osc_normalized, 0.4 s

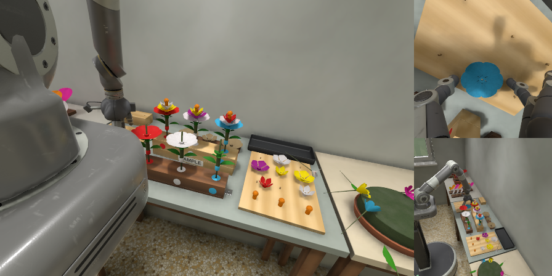R 549 271 38, 1 1 -100, 86 51 2, 105, tips 0 -65 176, 30 125 157, 0 63 178, -30 124 157. Base. Camera -23 -204 451, 85 19 -49, 27 -96 8

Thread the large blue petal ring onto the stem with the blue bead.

[0.003, 0.006, 0.004, 0.000, 0.000, 0.000, -0.25, 0.000, 0.033, 0.000, 0.000, 0.000, 0.000, 0.000, -0.042, 0.000, 0.000, 0.000, 0.000, 0.000, 0.000, 0.000]
